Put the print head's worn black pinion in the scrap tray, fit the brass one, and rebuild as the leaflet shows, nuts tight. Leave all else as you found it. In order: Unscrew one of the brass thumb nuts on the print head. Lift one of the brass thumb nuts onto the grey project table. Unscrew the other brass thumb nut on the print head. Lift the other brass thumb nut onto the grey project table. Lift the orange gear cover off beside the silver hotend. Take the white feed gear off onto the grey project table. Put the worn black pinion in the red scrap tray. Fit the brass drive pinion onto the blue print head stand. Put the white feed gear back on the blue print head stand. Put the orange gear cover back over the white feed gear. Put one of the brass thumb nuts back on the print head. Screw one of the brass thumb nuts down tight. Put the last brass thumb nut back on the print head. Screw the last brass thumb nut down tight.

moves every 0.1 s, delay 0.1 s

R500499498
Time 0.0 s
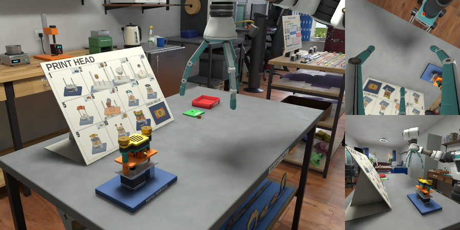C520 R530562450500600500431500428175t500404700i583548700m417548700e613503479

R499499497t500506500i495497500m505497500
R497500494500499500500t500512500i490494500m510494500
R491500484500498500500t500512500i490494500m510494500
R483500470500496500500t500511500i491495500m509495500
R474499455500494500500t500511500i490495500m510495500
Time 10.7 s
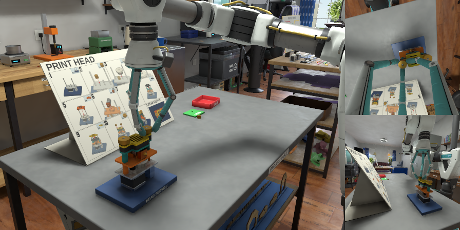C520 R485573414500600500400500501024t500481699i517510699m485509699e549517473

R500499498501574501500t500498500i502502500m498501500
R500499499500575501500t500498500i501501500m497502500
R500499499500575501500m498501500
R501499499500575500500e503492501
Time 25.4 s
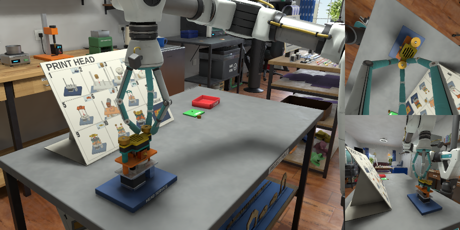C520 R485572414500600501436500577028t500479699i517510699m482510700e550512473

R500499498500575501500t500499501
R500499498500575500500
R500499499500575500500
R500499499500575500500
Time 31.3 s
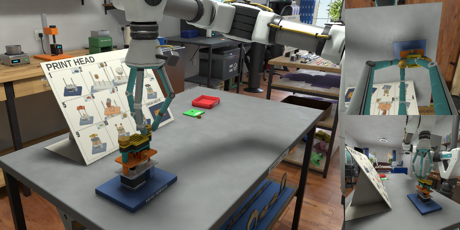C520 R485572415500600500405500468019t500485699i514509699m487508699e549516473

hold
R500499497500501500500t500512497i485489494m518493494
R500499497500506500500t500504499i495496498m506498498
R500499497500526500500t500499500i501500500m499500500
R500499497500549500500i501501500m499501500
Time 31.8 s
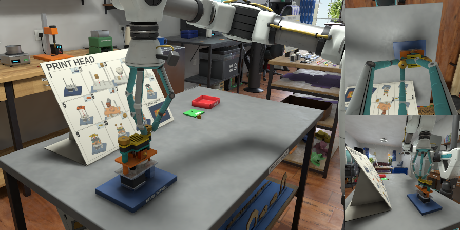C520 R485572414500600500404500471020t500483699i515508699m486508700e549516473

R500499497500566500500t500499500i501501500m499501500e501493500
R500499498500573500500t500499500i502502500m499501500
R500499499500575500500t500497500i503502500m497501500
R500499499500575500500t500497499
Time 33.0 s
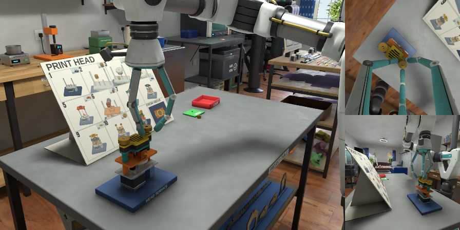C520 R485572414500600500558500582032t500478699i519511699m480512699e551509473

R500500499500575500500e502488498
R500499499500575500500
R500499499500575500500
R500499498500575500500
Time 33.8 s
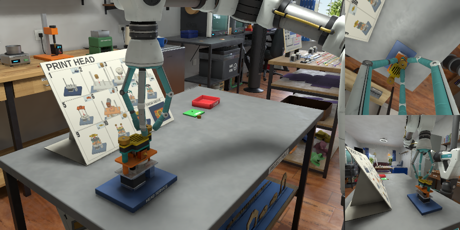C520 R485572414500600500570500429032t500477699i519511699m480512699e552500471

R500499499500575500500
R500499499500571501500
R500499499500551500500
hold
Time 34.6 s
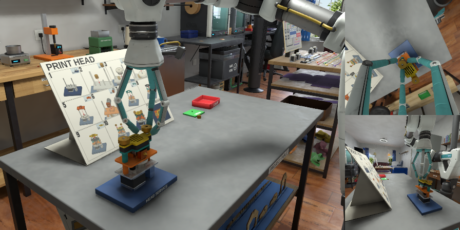C520 R485572414500600500478500403032t500477699i519511699m480512699e554496470

R500499499t500504500i496498500m503498500
hold
Rt500504500i496498500m503498500
Rt500504500i496498500m503498500
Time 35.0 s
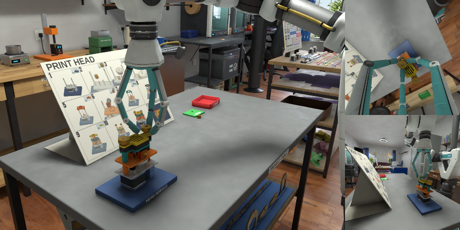C520 R485572414500600500478500402026t500481699i516509699m483510699e554496470

Rt500505500m503498500
Rt500499500i501500500m503498500
Rt500499500i501500500m504498501
Rt500507498i492495497m506497498
Rt500513496i485491495m512493495
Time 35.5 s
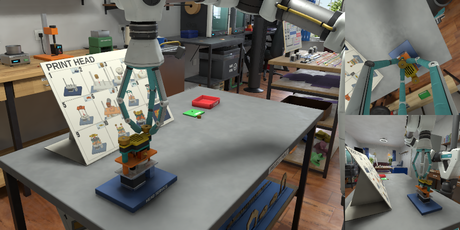C520 R485572414500600500478500402021t500483700i515509699m486508700e554496470

Rt500509497i489494496m508495496
R500499498500487500500t500510497i489492496m510494496
R500499498500463500500t500511497i487491495m512492495
R500499498500442500500t500512497i486490495m514492495
R500499498500430500500t500512496
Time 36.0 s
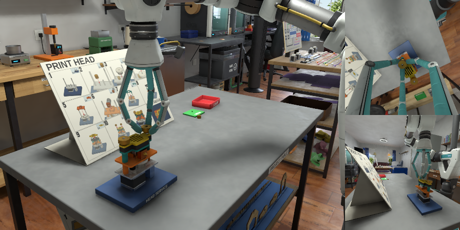C520 R485572414500600500501500400020t500483699i514509699m486508699e553498471

R500499498500426500500
R500499499501425500500t500514496i484489494m515492494
R500499499501425500500t500515495i482487492m517490493
R500499499501425500500t500517494i480486491m519488492
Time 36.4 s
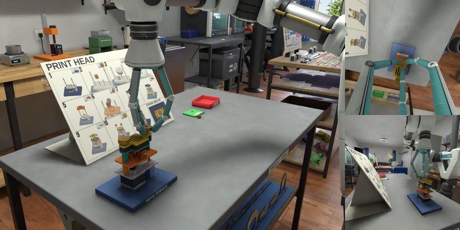C520 R485572414500600500576500435019t500484699i514509699m487508699e552503472

R500499498500425499500
R500499498500425499500
R500499498500425500500
R500498498500424500500
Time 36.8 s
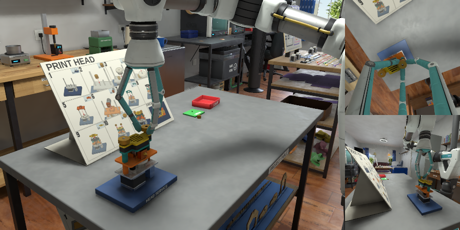C520 R485572414500600500599500516019t500484699i513510699m487508699e551507473

R500499499500424500500
R500499499500424500500
R500499498500425500500
R500499498500425500500e498506500
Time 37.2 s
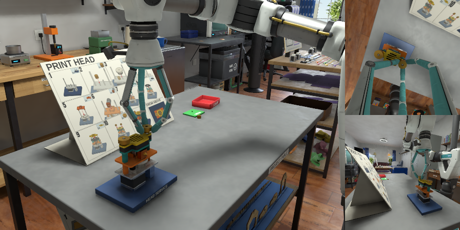C520 R485572414500600500550500587019t500484699i513510699m487508699e550510473

R500499498500425500500
R500498498500425500500
R500499498500425500500
R500499498500424500500i481484491
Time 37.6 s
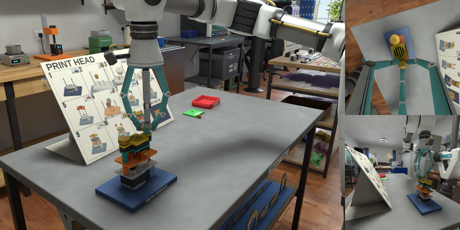C520 R485572414500600500466500594019t500484699i513510699m487508699e550512473

R500499498501424500500
R500499498501424499500
R500499498501425499500
R499499498500425499500
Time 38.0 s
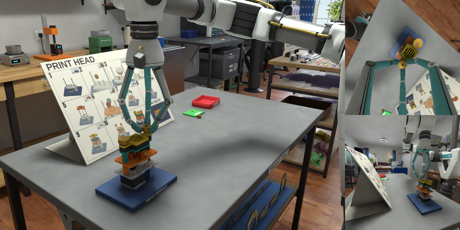C520 R485572414500600501406500533019t500484699i514509699m487509699e549514473

R500498498500438500500
R500496498500461500500
R500495498
Rt499514496i483488493m515489494
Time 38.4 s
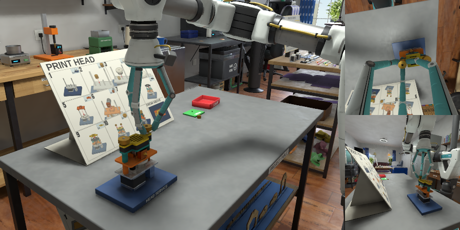C520 R485571414500600500405500469019t500484699i514509699m487508699e549515473

Rt499511496i486490494m511491495
hold
hold
Rm512492495
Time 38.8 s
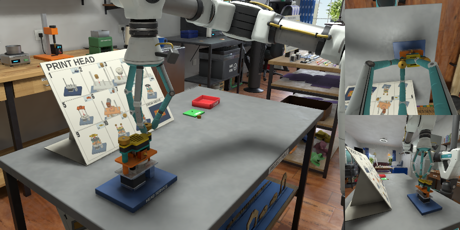C520 R485571414500600500405500468019t500483699i514508699m487508699e549515473

R501498499
R501493499
R501488499500501500500
R503483499500506500500
R507483500500514500500
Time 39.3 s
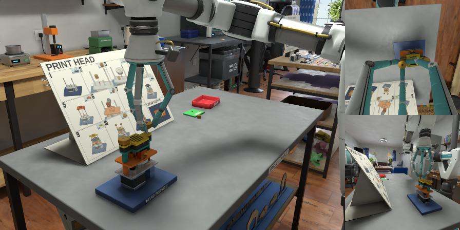C520 R485569414500600500405500468019t500483699i514508699m487508699e549513473

R514487503500532500500
R522493505500548500500e517482515
R529497506500562500500e523477519
R533498507500569500500t499514496i485488493m514490494e526477521
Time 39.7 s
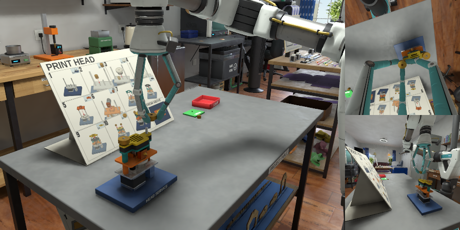C520 R490565416500600500400500507019t500483699i514508699m487508699e554508477

R534501507500572500500t499516495i483487492m516489493
R534506508500573500500t499517494i480486491m518488492
R533516508500573500500t499517494
R534528507500574500500t499517495
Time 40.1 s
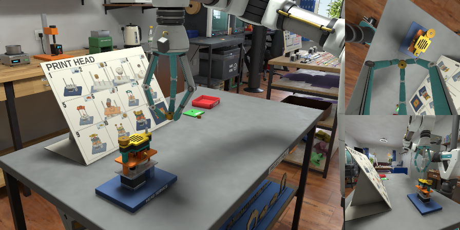C520 R500565418500600501430499571019t500483699i514508699m487508699e560504482

R534546508499574500500t499517495
R533560509499573500500
R533568508499571500500e517529522
R531569507500567500500e514530519
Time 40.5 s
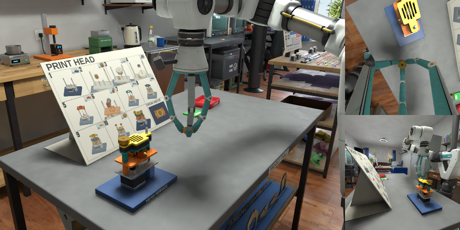C520 R512582422500600500518500598019t500483699i513508699m487508699e569508491

R525560505500554500500e511525514
R518549503500539500500e507522510
R509531501500522500500e504515506
R504518499t499515495i485488493m514489494
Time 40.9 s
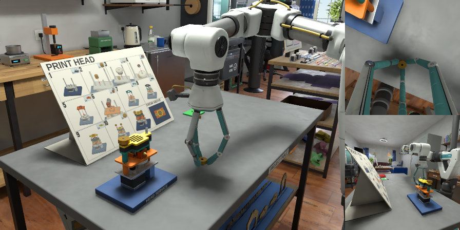C520 R520602424500600500570500571019t500483699i513508699m487508699e572516495

R501507499t499512496i488491495m512491495
Rt499513496
Rt499513496
Rt499513496
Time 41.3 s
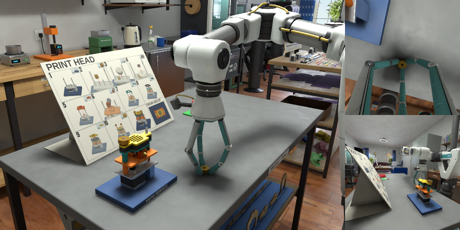C520 R521605424500600500574500567019t500483699i514508699m487508699e571517495

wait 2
Rt500507498i494495498m506496498
R500499499500501500500t500501500i500500501m500500501
R500496499t500499500i501500500m499500500
R500491499t500498500i501501500m499500500
R499478498500502500500t500498500i501501499m498501499
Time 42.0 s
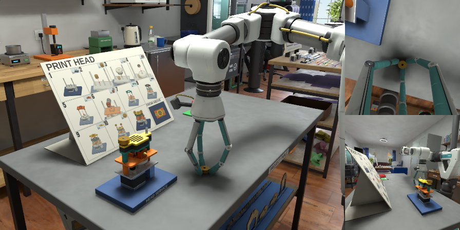C520 R521605424500600500574500567023t500482699i516509700m485509700e572517495

R497463496500505500500t500498500i502501500m498501500
R489446493500518500500t500498500i503501500m497501500
R480435488500532500500m497501500
R471431483501547500500t500499500e487456476
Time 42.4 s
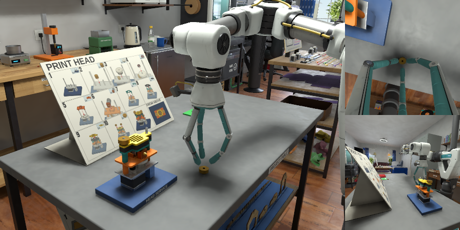C520 R519592423500600500582500558028t500479699i518511699m483510699e571509493

R465433479500558500500t500499500m498501500e483452467
R461444476500565500500
R459459476500568500500i501500500
R458475477500569500500
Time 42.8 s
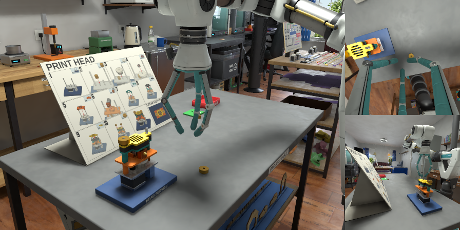C520 R507571417500600500600500495031t500478699i519511699m481511699e565494481

R458487477500569501500
R458495477500569501500
R458498477501569501500
R458500477500569501500
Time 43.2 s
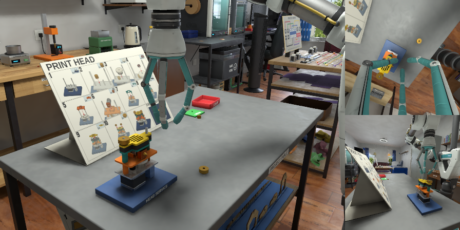C520 R493566409501600500565500424031t500478699i520511700m481511699e557488468

R459500477500568501500
R461500479500565501500
R465499481500558501500
R474499485501543501500
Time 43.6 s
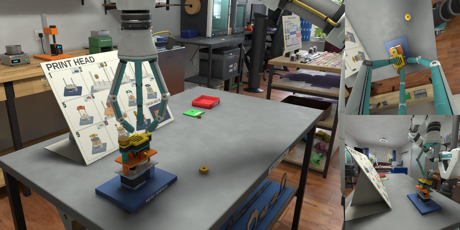C520 R479566402501600500493500400031t500478699i520511700m481511699e549486454

R484499490501528501500
R493499495500514501500
hold
R500499499
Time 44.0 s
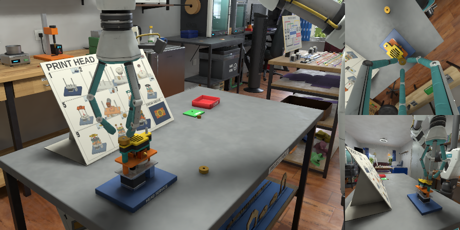C520 R474566399500600501461501408031t500478699i520511700m481511699e547486450

hold
hold
R501501499
R501505500
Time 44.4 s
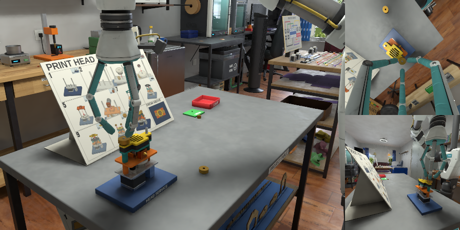C520 R474566399500600500461500408031t500478699i520511700m481511699e547486450

R501511500
R501516499e498505501
R501516499
R501512499
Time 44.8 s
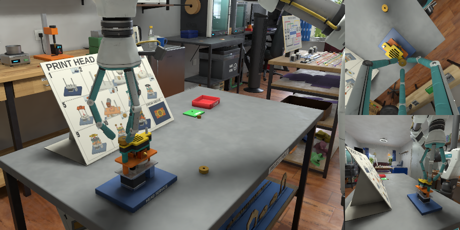C520 R474571399500600500461500408031t500478699i520511700m481511699e547487450

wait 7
R501499499
hold
hold
Rt500504500i495498500m504498500
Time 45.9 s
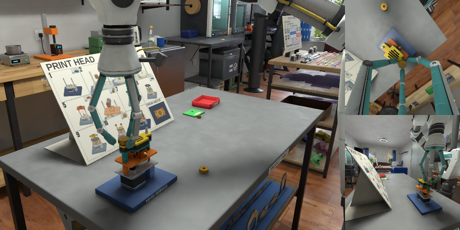C520 R474573399500600500461500408031t500478699i520511700m481511699e546488450

hold
Rt500504500i495498500
Rt500504500i496497500m504498500
Rt500504500i500499500
Rt500502499i496497498m503498499
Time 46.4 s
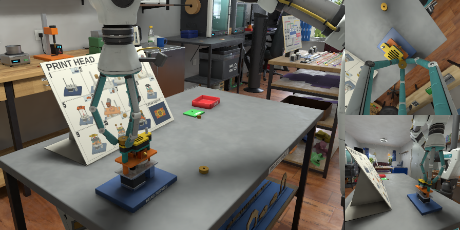C520 R474573399500600500461500408022t500483699i515509700m485509700e546488450

Rt500508497i488493495m511494496
Rt500511496i484491494m515492494
R501499499500487500500
R501499499500463500500
R501499499500441500500m514493495
R501499500500429500500i488490495
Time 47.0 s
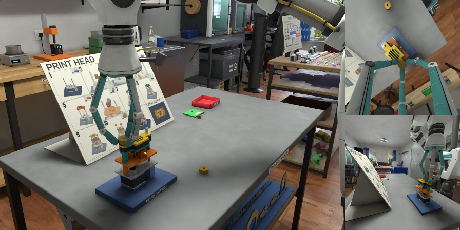C520 R474573399500600500483500401020t500484699i513509699m485508699e546490452

R501499500501425500500
R500499499501424500500i487489494m516493494
R501499499501424500500t500512496i485488493m518492493
R500499499500424500500t500514495i483487492m520491492
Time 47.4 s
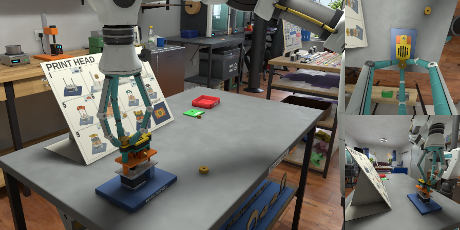C520 R474573399500600500564500423020t500484699i513509699m485508699e544495454

R501499500500424500500t500515495i481487492m521491492
R501499499500424500500m521490492
R501498499501424500500i482486492
R501499499501424500500
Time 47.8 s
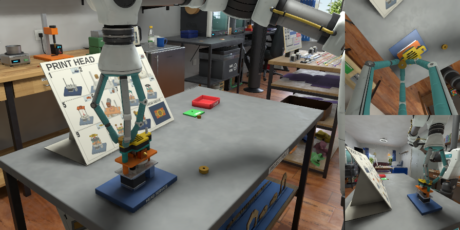C520 R474573400500600500600500501019t500484699i512509699m486508699e543500456

R501499499501424500500e497509501
R501499499500424499500
R501498499500423499500
R501499499500423499500
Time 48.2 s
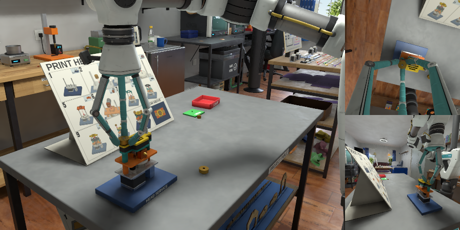C520 R474573400500600501563499578019t500484699i513508699m486508699e542503456

R501499499500423500500
R501499499500424500500
R501498499500424500500m518489492
R501499500500424500500
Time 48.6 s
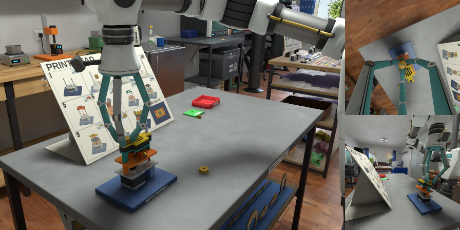C520 R474573400500600501478499598019t500484699i513508699m486509699e542507457

R501498499500424499500
R501499499500424499500
R501499499500424500500
R501499499500424500500
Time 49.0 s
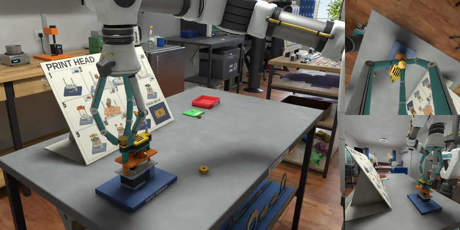C520 R474573399500600500411500545019t500484699i513508699m486508699e541510457

R501499500500437500500
R501499500501460500500
hold
hold
